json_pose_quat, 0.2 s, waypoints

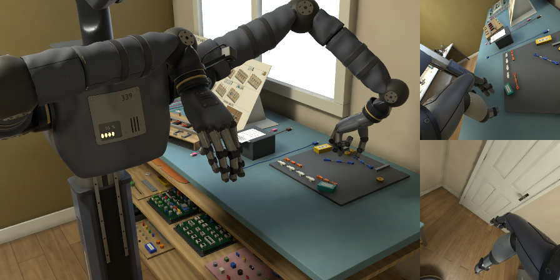R 436 73 1167, 0 0 -100, 100 0 0, 96, tips 15 -12 123, 21 106 124, 4 106 125, -13 107 122, -28 104 102. L 262 618 963, 0 0 -100, 90 43 0, 30, tips 15 -24 124, 24 -70 126, 6 -70 125, -10 -40 66, -21 -39 60. Base. Camera 1096 -338 1544, -79 47 -40, 53 85 -5
{"right": {"position": [0.436, 0.073, 1.167], "rotation": [0.001, -0.707, -0.707, 0.001], "gripper": 0.096, "thumb": [0.015, -0.012, 0.123], "index": [0.021, 0.106, 0.124], "middle": [0.004, 0.106, 0.125], "ring": [-0.013, 0.107, 0.122], "little": [-0.028, 0.104, 0.102]}, "left": {"position": [0.262, 0.618, 0.963], "rotation": [0.000, 0.534, 0.845, -0.003], "gripper": 0.030, "thumb": [0.015, -0.024, 0.124], "index": [0.024, -0.070, 0.126], "middle": [0.006, -0.070, 0.125], "ring": [-0.010, -0.040, 0.066], "little": [-0.021, -0.039, 0.060]}, "base": [0.000, 0.000, 0.000]}

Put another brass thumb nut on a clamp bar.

{"right": {"position": [0.435, 0.073, 1.168], "rotation": [0.000, -0.707, -0.707, 0.000]}, "left": {"position": [0.261, 0.620, 0.963], "rotation": [0.001, 0.527, 0.850, -0.002], "gripper": 0.031, "thumb": [0.014, -0.024, 0.125], "ring": [-0.010, -0.040, 0.065]}}
